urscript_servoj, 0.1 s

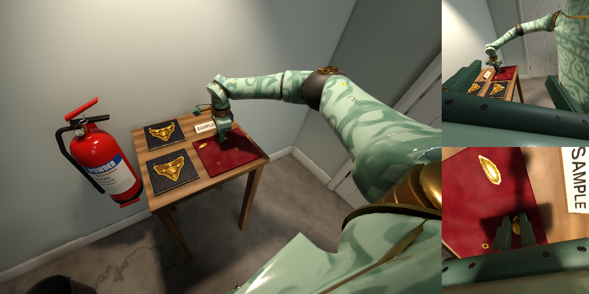R joints 95 45 -101 73 -115 88 -70, 584 -330 823, 0 0 -100, 96 -28 0, 15. L joints 27 42 26 121 -80 109 -93, 358 256 1148, 2 -100 -7, -91 1 -41, 110. Torso joints 264. Camera 164 -45 1299, 57 -39 -72, -56 -83 0
servoj([1.6550, 0.7772, -1.7693, 1.2784, -2.0097, 1.5321, -1.2240]) # right
rq_move(220) # right
servoj([0.4737, 0.7268, 0.4578, 2.1091, -1.3979, 1.8952, -1.6230]) # left
rq_move(0) # left
set_torso([0.264])

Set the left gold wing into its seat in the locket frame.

servoj([1.6624, 0.7782, -1.7700, 1.2806, -2.0092, 1.5395, -1.2267]) # right
rq_move(230) # right
